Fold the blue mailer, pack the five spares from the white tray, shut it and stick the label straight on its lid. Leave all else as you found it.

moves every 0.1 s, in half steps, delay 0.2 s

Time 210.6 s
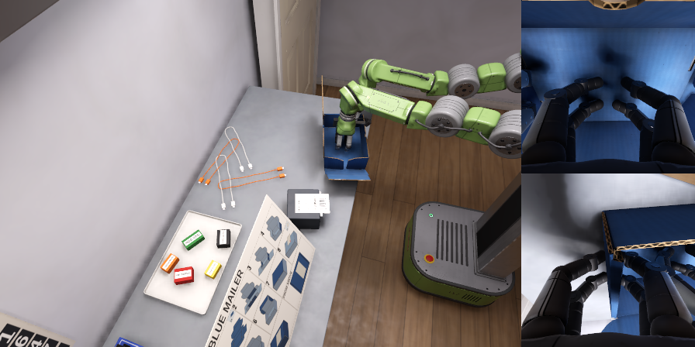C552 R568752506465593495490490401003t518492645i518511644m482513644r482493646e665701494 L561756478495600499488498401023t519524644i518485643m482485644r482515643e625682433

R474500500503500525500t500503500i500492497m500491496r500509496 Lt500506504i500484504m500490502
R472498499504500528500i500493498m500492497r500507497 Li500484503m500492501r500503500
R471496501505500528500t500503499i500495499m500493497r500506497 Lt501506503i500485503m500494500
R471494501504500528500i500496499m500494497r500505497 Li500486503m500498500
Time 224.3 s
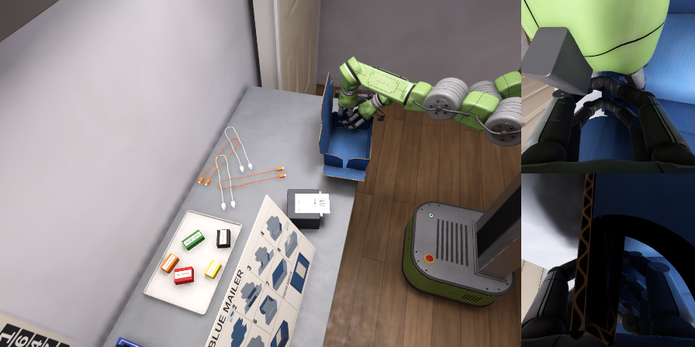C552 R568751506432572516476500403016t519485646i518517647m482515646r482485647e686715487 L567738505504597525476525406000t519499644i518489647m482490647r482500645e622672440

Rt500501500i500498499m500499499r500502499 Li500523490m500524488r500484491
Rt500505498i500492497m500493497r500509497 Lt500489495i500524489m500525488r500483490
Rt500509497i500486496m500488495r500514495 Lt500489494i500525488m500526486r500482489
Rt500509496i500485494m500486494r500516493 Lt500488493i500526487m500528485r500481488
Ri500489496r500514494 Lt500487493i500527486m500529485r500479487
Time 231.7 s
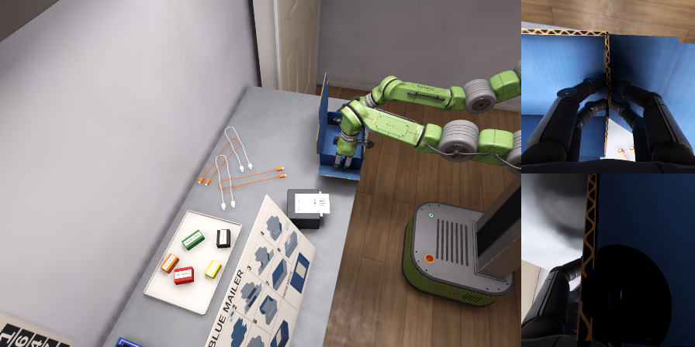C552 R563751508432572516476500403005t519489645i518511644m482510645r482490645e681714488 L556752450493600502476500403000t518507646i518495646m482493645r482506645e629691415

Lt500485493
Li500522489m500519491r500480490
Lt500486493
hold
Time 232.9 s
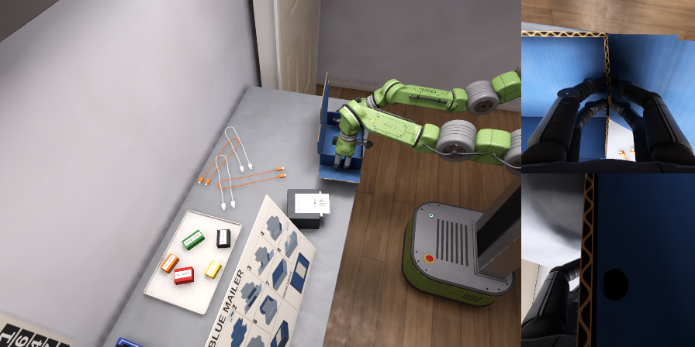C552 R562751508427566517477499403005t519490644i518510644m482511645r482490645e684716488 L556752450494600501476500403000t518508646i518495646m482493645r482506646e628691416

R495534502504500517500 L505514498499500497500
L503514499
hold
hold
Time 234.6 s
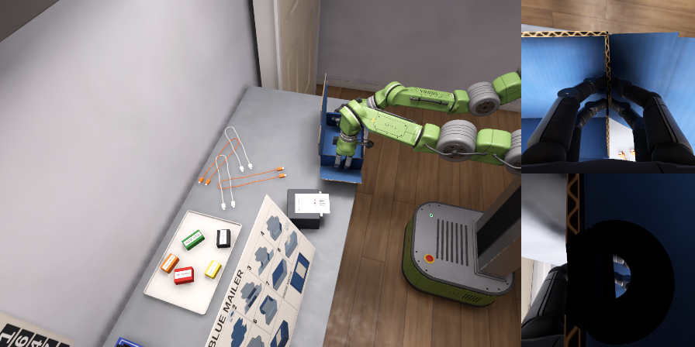C552 R560750507422560516478497402007t519487646i518510645m482512646r482489646e685717488 L557752449495600501476500403000t518508647i518495646m482493645r482506646e629691416

R506498500500500496500t500497500m500503500r500497500
R509498499500500489500i500503500m500503500r500497500
R512496498500500485500i500502500
R515498495497500477500 L503512497
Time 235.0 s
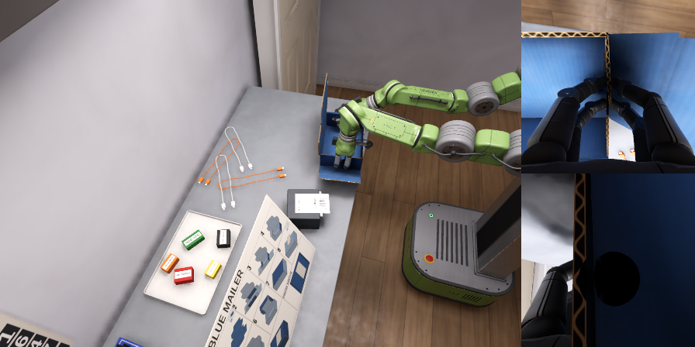C552 R561750508424563515478496403013t519484646i518513645m482514645r482486646e684716488 L556752450495600501476500403000t518508647i518495646m482493645r482506646e629691416

R517500496492500468500
R519502495488500462500t500499500i500502500m500502500r500497500
R521502496485498459500t500498500i500504501m500503500
R521504496486498457500i500504502m500503501r500497501
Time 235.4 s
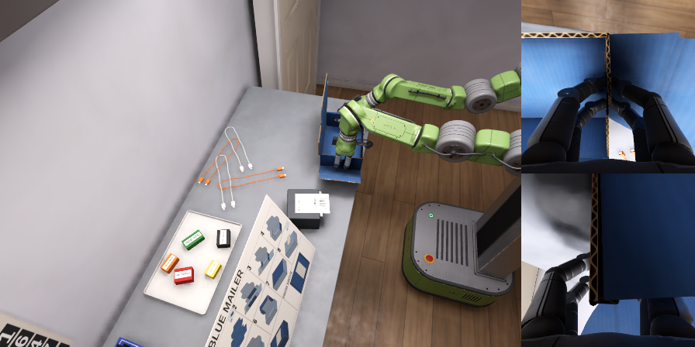C552 R565750507437577512477496403015t519483646i518514645m482516646r482484646e679711489 L556752450495600501476500403000t518508647i518495646m482493645r482506646e629691416

R521504496486498457500t500498501i500504502m500503501
R522502494486500457500r500498500
R521502496485500459500r500499500
R514500497489498474500i500501500
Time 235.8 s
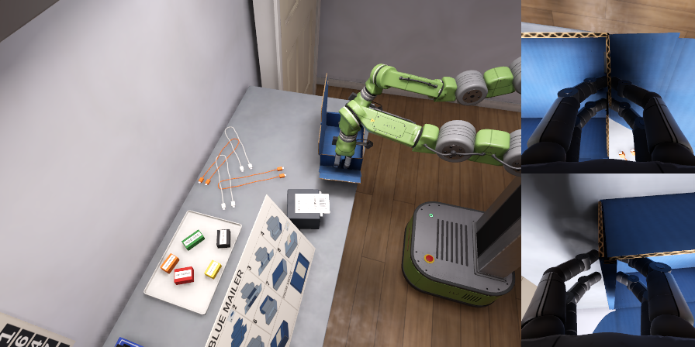C552 R570752506462593502477493403022t519481646i518518646m482519646r482481647e667701492 L556752450495600501476500403000t518508647i518495646m482493645r482506646e629691416

R507500499496498490500i500501500
Rt499500500
hold
hold
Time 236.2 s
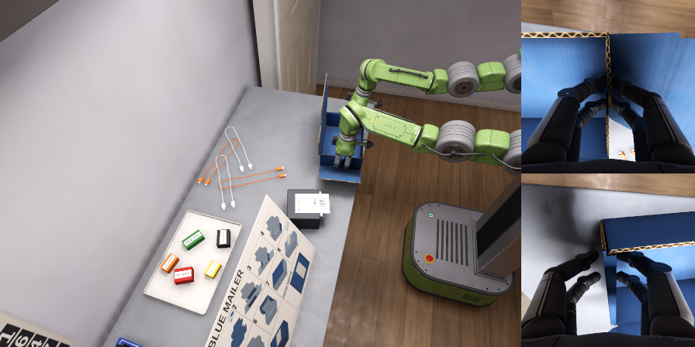C552 R573752505477597497476491403023t519480647i518520647m482519646r482480647e663697493 L556752450495600501476500403000t518508647i518495646m482493645r482506646e629691416

hold
hold
R503498499
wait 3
R496500498498498499500t500505500i500495500m500495500r500505500
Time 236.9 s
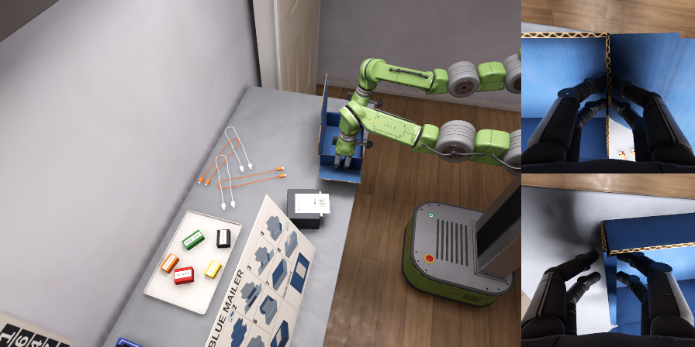C552 R573752505477597497476491403024t518480647i518520647m482519646r482480647e663697493 L556752450495600501476500403000t518508647i518495646m482493645r482506646e629691416

R494500500498496499500
R494500500497496501500t500505500i500495500r500505500
Rt500505500i500495500m500495500r500505500
Rt500505500i500495500m500495500r500505500
R500498500500498500500t500501500i500495500m500495500r500505500
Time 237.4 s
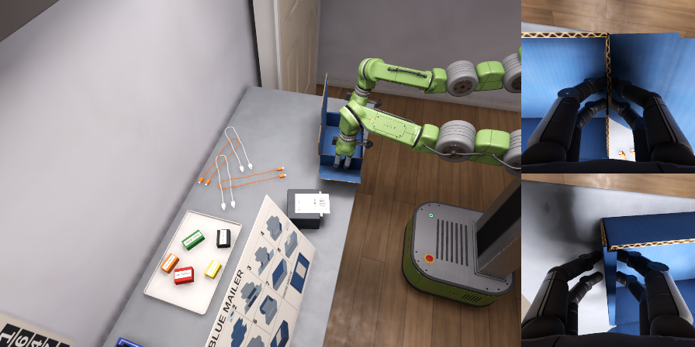C552 R572752505477597495478490403014t518485647i518515647m482515646r482485647e662697494 L556752450495600501476500403000t518508647i518495646m482493645r482506646e629691416

Ri500495500m500495500r500506500
R501502498i500495500m500500499r500501500
R501506498t500509497i500491496m500491496r500510496
R501510498t500520491i500476487m500476487r500526486
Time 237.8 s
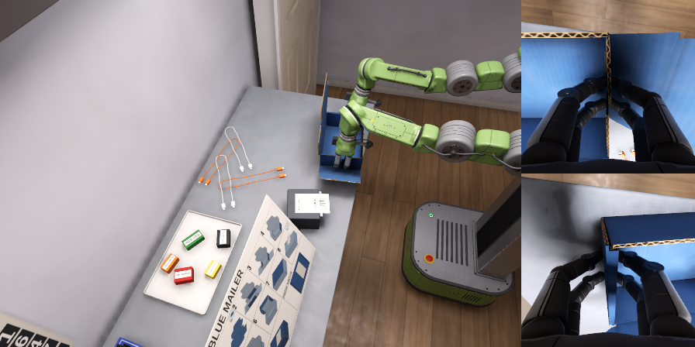C552 R572752505477597494479489403008t518486647i518511647m482511647r482488648e662696494 L556752450495600501476500403000t518508647i518495646m482493645r482506646e629691416

R501510498t500529484i500464475m500463476r500539474
Rt500529482i500462472m500461473r500540471
Rr500539473
hold
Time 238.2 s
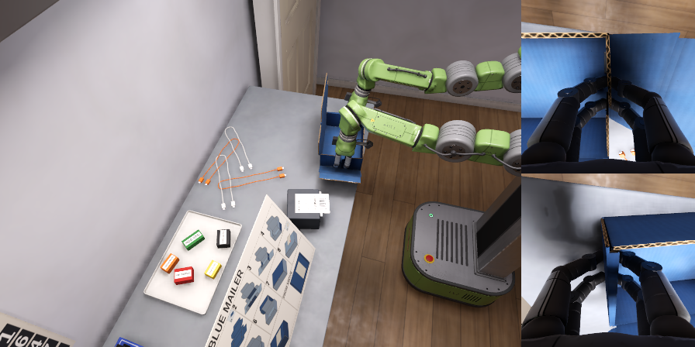C552 R572752505477597495479490403003t518490646i518508646m482509646r482490646e662697494 L556752450495600501476500403000t518508647i518495646m482493645r482506646e629691416

Lt500489495i501516492m501513494r501485493
L503506497t500496499i500506498m500505499r500495498
L503500497t500501500i500499500m500499500r500501500
L503488497t500501500i500499500m500499500
L505472498501498503500t500502500i500498500m500498500r500502500
L507450499502496505500t500502499i500498499m500498499
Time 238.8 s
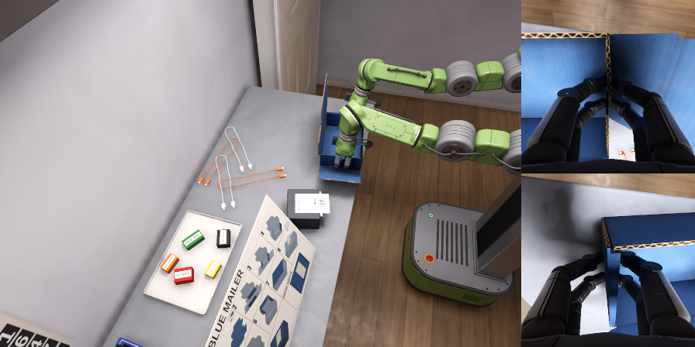C552 R572752505477597495479490403002t518490646i518508646m482509645r482491646e662697494 L556752450495600501476500403000t518510647i518493647m482492646r482508646e629691416

L511434494504496506500t500505499i500493499m500495499r500506499
L513420484511496505500t501510500i500487500m500489501r500511500
L514416471519496501500t501515500i500483500m500483501r500516500
L512420455524498499500t501517500i500481500m500480501r500519501
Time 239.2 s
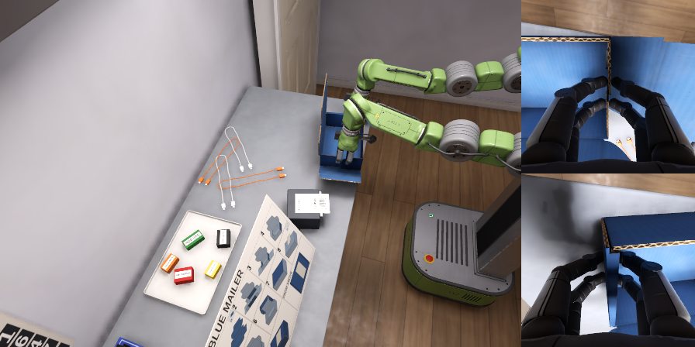C552 R571752505477597495479490403002t518490646i518508646m482509645r482491646e662697494 L558741449491600503478501402008t518513646i518489646m482488645r482511646e633689413

L510430441528500496500t500512500m500487500
L503448421526500496500
L496466407523500497500
L492476399521500496500m500499500
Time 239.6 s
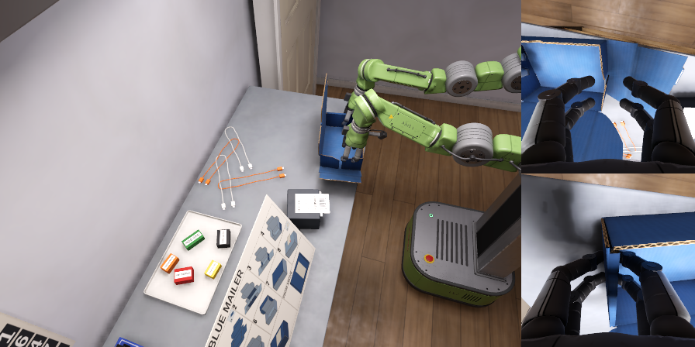C552 R571752505477597495479490403002t518490646i518508646m482509645r482491646e662697494 L560725439491597521479519404045t519531647i518470646m482469646r482530647e636685403

L493480404519500495500
L495488439512500498500
L499496478
hold
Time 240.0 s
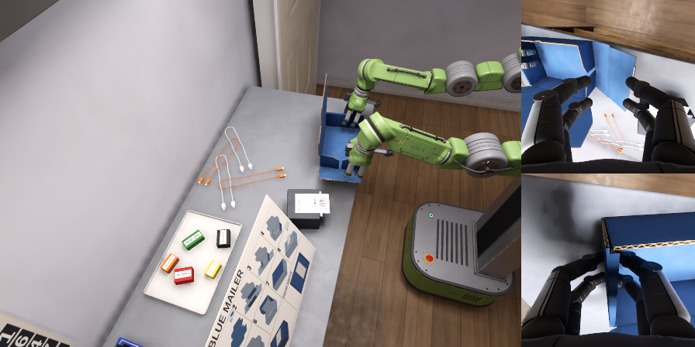C552 R571752505477597495479490403002t518490646i518508646m482509645r482491646e662697494 L558720420493593535480534408048t518532647i518468646m482468646r482532647e636683393

hold
hold
Rm500462474r500538474
hold
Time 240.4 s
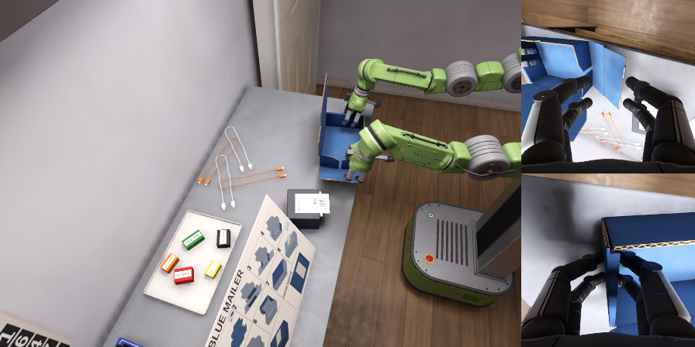C552 R571752505477597495479490403002t518490646i518508646m482509645r482491646e662697494 L558720419493593536480534408048t518532647i518468646m482468646r482532647e636683392

L501500503
hold
hold
hold
L496528468504500495500
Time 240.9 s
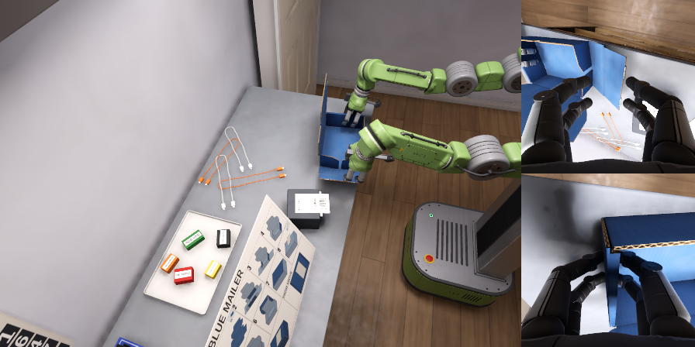C552 R571752505477597495479490403002t518490646i518508646m482509645r482491646e662697494 L558720419493593536480534408048t518532647i518468646m482468646r482532647e636683393

L491558433506502492500
L488572419506504490500
L488572426508504492500
L494576448508502492500
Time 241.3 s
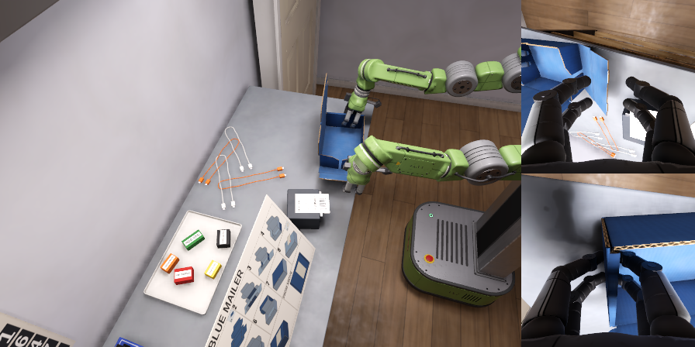C552 R571752505477597495479490403002t518490646i518508646m482509645r482491646e662697494 L556730408499592539480538410048t518532647i518468646m482468646r482532647e633686388

L499576476509502495500
L504552506509500499500
L507522529508498501500
L505486545507496505500
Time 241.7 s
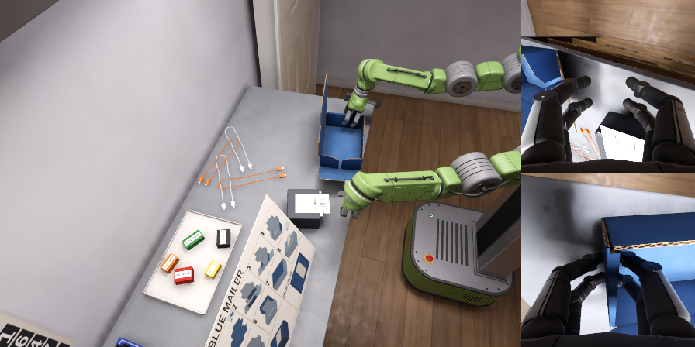C552 R571752505477597495479490403002t518490646i518508646m482509645r482491646e662697494 L555744402504589545481545413048t518532647i518468646m482468646r482532647e629691383

Rt501528483r500537475 L501462555506496507500
L492450560504496506500
L485448561502496505500
L480454563502498505500
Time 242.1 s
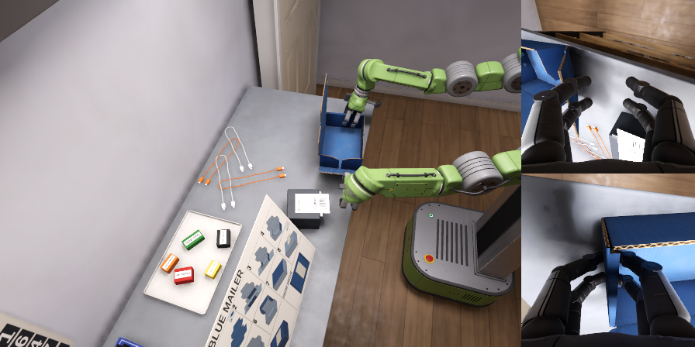C552 R571752505477597495479490403002t518490646i518508646m482509645r482491646e662697494 L554738412499587549481548414047t518532647i518469646m482468646r482532647e632691387

L477462564502498505500
L476478568506496507500
L477494571508496506500
L484508569508496506500
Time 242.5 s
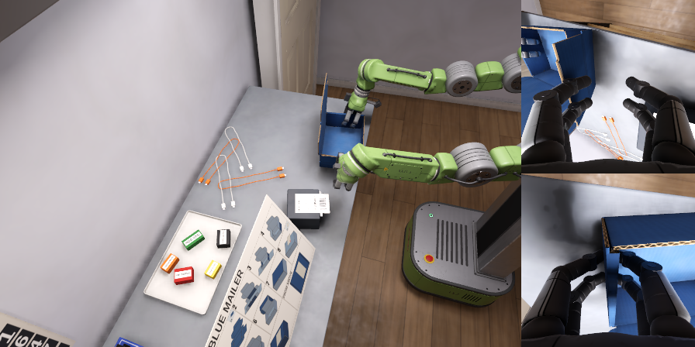C552 R571752505477597495479490403002t518490646i518508646m482509645r482491646e662697494 L549731426495586551481549415047t518532647i518469646m482468646r482532647e629688392

L494514567507496505500i500499501
L504524562505496504500
L509528556
L511528550500498504500
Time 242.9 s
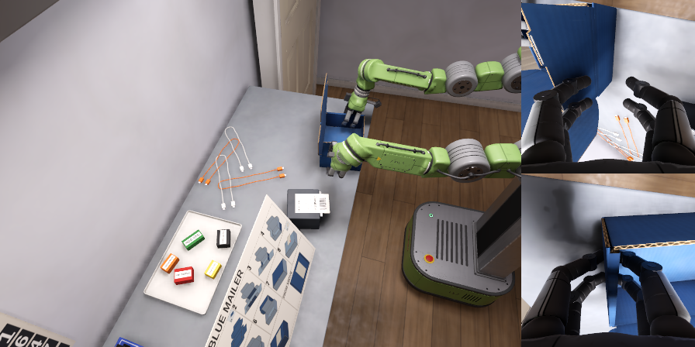C552 R571752505477597495479490403002t518490646i518508646m482509645r482491646e662697494 L547734441491583555482553417048t518532647i518468647m482468646r482532647e629691397

L511524550500498504500
L513526547496498505500i500494501
L512522540489498506500i500491502
L508520527476498510500
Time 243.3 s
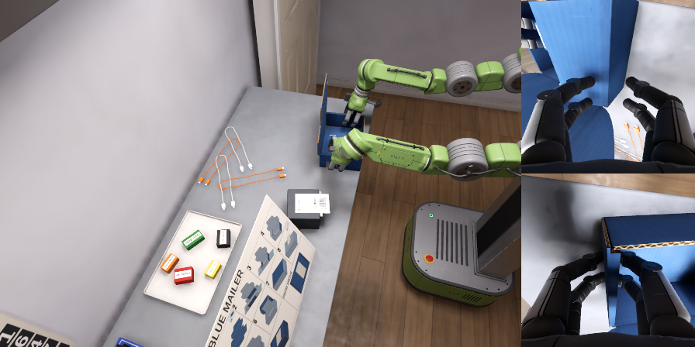C552 R571752505477597495479490403002t518490646i518508646m482509645r482490646e662697494 L549739450488583554482552416045t518532647i518471646m482468646r482532647e631694401

L506518516465498511500i500496501
L504518510460498512500
L503516508463500511500
L502510505476500505500i500502500
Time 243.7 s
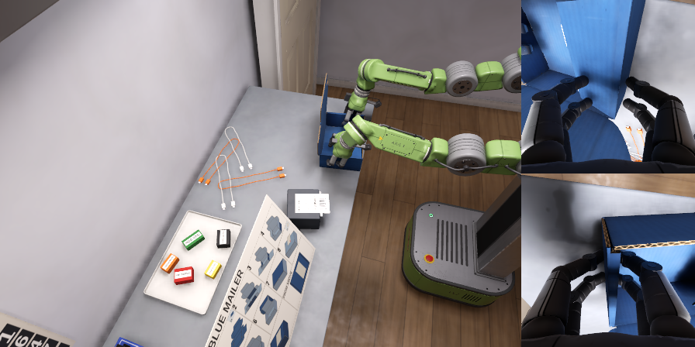C552 R571752505477597495479490403002t518490646i518509646m482509645r482490646e662697494 L549743454482592535480531407052t518532647i518464647m482468646r482532647e634695407

Li500503500
L503502499i500504500
L503502499499500502500i500505500
hold
